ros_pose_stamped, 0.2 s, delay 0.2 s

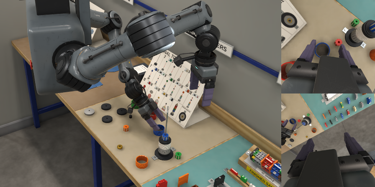R 446 -295 488, 0 0 -100, 0 -100 0, 94. L 451 81 71, 52 -44 -73, -65 -76 0, 72. Base. Camera -47 -1212 1160, 24 80 -55, 96 -27 3
right_pose: {position: {x: 0.4460, y: -0.2949, z: 0.4880}, orientation: {x: -1.000, y: 0.000, z: 0.000, w: 0.000}}
right_gripper: {position: 0.0940}
left_pose: {position: {x: 0.4506, y: 0.0806, z: 0.0709}, orientation: {x: 0.874, y: -0.322, z: 0.342, w: 0.125}}
left_gripper: {position: 0.0716}
base: {forward: 0.0000, left: 0.0000, turn_left: 0.000}

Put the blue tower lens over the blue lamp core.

right_pose: {position: {x: 0.4457, y: -0.2952, z: 0.4880}, orientation: {x: -1.000, y: 0.000, z: 0.000, w: 0.000}}
left_pose: {position: {x: 0.4589, y: 0.0934, z: 0.0554}, orientation: {x: 0.872, y: -0.327, z: 0.342, w: 0.127}}
base: {forward: 0.0000, left: 0.0001, turn_left: 0.000}
